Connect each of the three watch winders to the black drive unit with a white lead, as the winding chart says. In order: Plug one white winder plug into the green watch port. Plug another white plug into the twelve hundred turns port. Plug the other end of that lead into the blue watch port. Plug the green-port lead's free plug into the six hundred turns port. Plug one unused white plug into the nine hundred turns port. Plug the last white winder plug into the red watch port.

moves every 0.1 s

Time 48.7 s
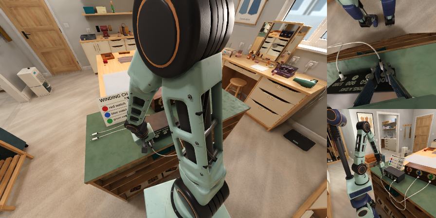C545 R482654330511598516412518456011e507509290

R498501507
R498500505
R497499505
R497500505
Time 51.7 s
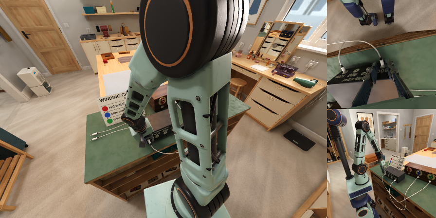C545 R480646333512598516412518456028e510508287

R489457493491497492500
R475466481490491493500
R466482472491486495500
R461494468493482497500
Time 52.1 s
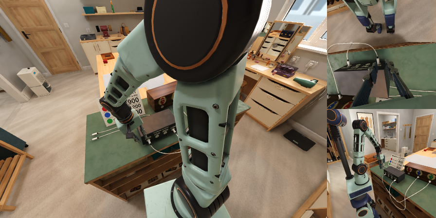C545 R470632326520598506420520444028e511507283

R461502470495482499500
R459504474496481500500
R459504481496481501500
R461504490497482502500
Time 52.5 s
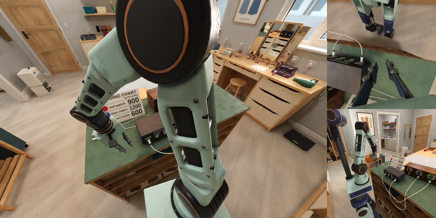C545 R453633315520598505439517422028e503510287

R460504497498481503500
R459504502498481503500
R460503509499482504500
R459503513499481505500
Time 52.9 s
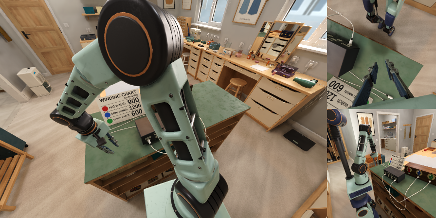C545 R436634316515599508463513408028e495514293

R459503517498481505500
R460503521498482505500
R460503524498482506500
R461502524499482506500
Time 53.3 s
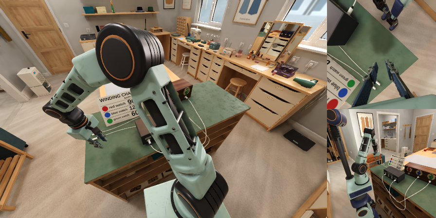C545 R418636324506600507489508401028e487522302

R460502525498481506500
R460504525497482506500
R461507525498482505500
R462509524498482505500
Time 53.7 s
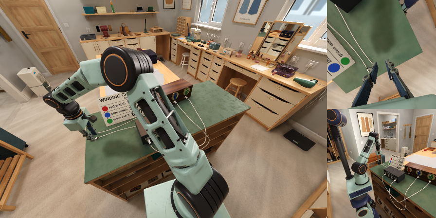C545 R400638335497600504517504402028e480533312

R464514521497482504500
R469520520497483504500
R476524515498486503500
R488524508499491502500
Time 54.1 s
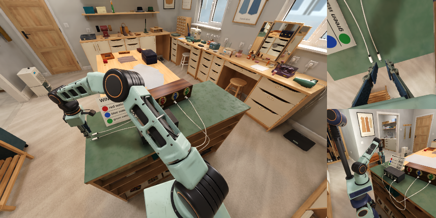C545 R388644343493600498539501408028e472549321

R497517501500495501500
R500507500
R500501500
hold
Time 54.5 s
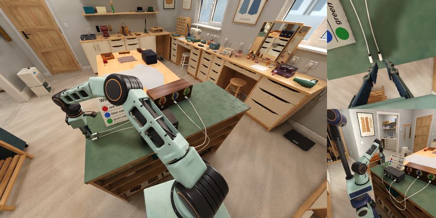C545 R386650344492600497545500411028e471552322

hold
hold
R504508502500501500500
R507515504499502500500
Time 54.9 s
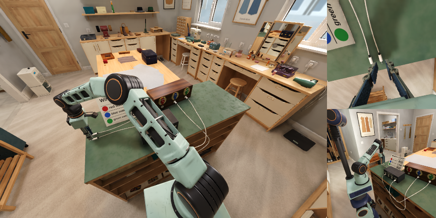C545 R387652345492600497544500410028e471552322

R507518504
R505517503
R503514501
R501511501500501500500
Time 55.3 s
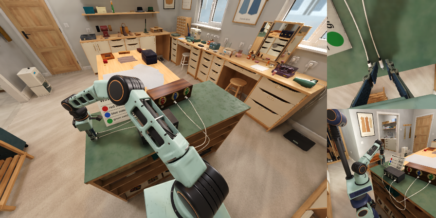C545 R389659346492600496543500410028e471555324

R500509501
R500508500
R500505499
hold
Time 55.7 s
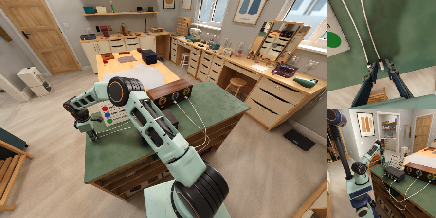C545 R389662346492600496543500410028e471556324

hold
R500501500500500500490
R500501500500500500490
R500500500500500500490
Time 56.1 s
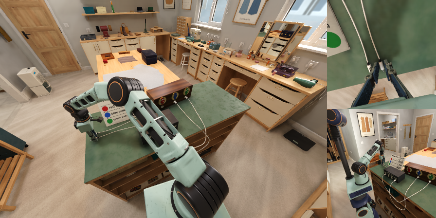C545 R389662346492600496543500410019e471556324

R500500500500500500481
hold
hold
hold
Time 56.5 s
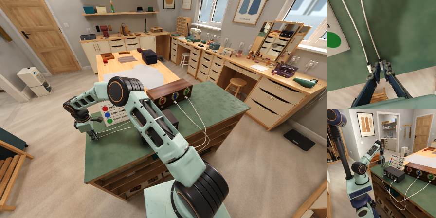C545 R389662346492600496543500410011e471556324

hold
hold
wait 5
R502488498500502500500e506493501
R506475494499505500500
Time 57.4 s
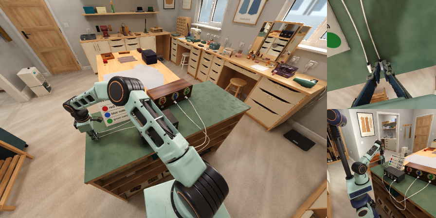C545 R390660345492600496542500409011e472555324

R513463489499508499500
R520458484499511498500
R529462480498514496500
R537469476497517494500
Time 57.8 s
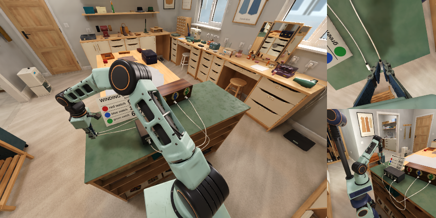C545 R398644339493600497526498404011e480539320

R543479475497517493500
R546485474496517493500
R547487473496517493500
R548487474495518493500
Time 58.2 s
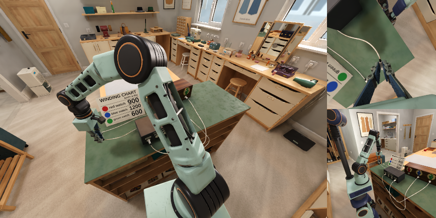C545 R417636327501600493500493400011e491525311

R548489476495518493500
R549490479495517494500
R552491484495518496500
R555492488495519497500
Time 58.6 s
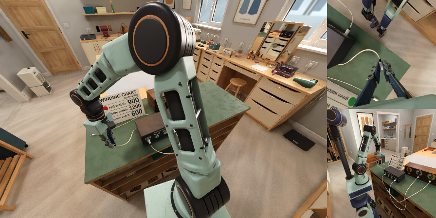C545 R439631319505599486473488404011e504514301

R556494493496518498500
R555496499497518499500
R555499505498518501500
R554501511499517502500
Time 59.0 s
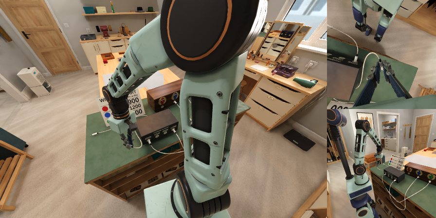C545 R460630317501598482451484414011e517507287

R554502515499517502500
R552503518501516502500
R551504519502516503500
R551505520502516503500
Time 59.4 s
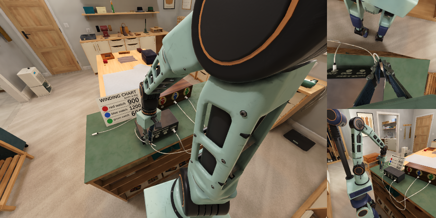C545 R486631325489598483430481432011e523504278

R549510521503516502500
R544516521504515501500
R535523520504513501500
R527529520504510501500
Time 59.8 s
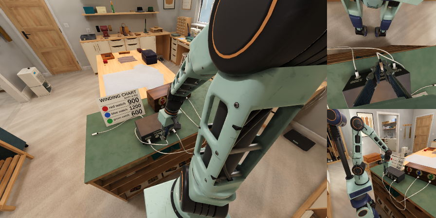C544 R504638334482598491417480448011e527505281

R518533519505508501500
R511533516505506500500
R506528512504504499500
R503521509503503500500
